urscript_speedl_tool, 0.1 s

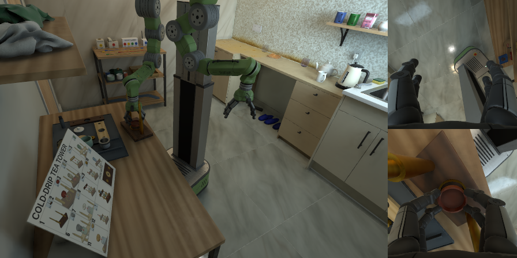R -313 728 1092, 0 100 0, 100 0 4, 43, tips 18 -29 147, 18 30 146, -18 30 146, -18 -30 146. L 277 555 955, 0 100 0, -100 0 -4, 126, tips 18 74 147, 18 -74 147, -18 -74 147, -18 74 147. Base. Camera 791, 4 57 82, 100 -7 0

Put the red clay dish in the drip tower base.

speedl(in_tool([0.000, 0.002, 0.038, 0.00, 0.00, 0.00]), a=5) # right
rq_move(197) # right
set_thumb([0.000, 0.000, 0.000]) # right
set_index([0.000, 0.000, 0.000]) # right
set_middle([0.000, 0.000, 0.000]) # right
set_ring([0.000, 0.000, 0.000]) # right
speedl(in_tool([0.000, 0.000, 0.000, 0.00, 0.00, 0.00]), a=5) # left
rq_move(0) # left
set_thumb([0.000, 0.000, 0.000]) # left
set_index([0.000, 0.000, 0.000]) # left
set_middle([0.000, 0.000, 0.000]) # left
set_ring([0.000, 0.000, 0.000]) # left
set_base([0.000, 0.000, 0.00])
